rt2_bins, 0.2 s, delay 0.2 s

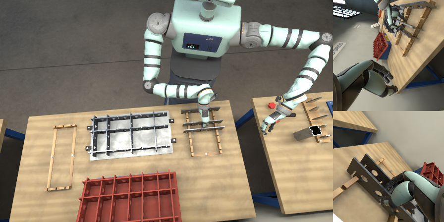R 439 88 64, 0 0 -100, 97 25 0, 17, tips 13 25 104, 18 54 106, 3 54 105. L 479 387 177, 54 20 -82, -47 88 -10, 17, tips 12 -24 105, 18 -54 106, 3 -54 105. Base. Camera 791 -71 1069, -36 -5 -93, -16 99 0

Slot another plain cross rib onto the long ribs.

0 128 128 127 128 128 128 236 128 130 128 128 126 128 128 126 128 128 128 128 128 128 128 199 128 128 128 128 128 128 128 128 128 128 128 128
